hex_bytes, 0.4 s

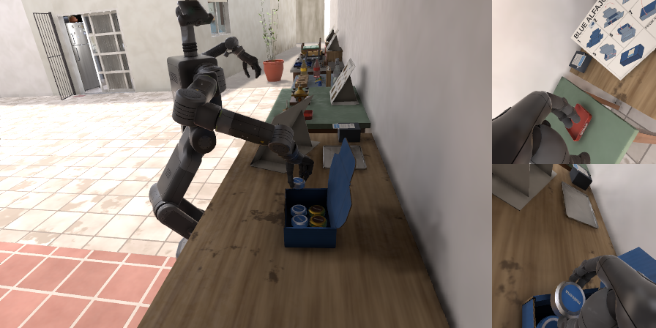R 139 549 1006, -1 100 -1, 69 2 72, 50, tips 15 18 125, 24 83 125, 6 82 125, -10 43 56, -22 42 51. L 14 322 1950, 14 96 22, -85 1 53, 44, tips 15 -17 124, 23 -76 125, 6 -76 125, -10 -40 67, -21 -39 59. Base. Camera 664, -3 42 91, 100 8 0

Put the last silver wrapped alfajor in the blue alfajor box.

57F4628157BB7FB95BA228008008008008008008008008008008008008008008008027FB7FF8008008008A7800800800800800800800800800800800800800800800800800800
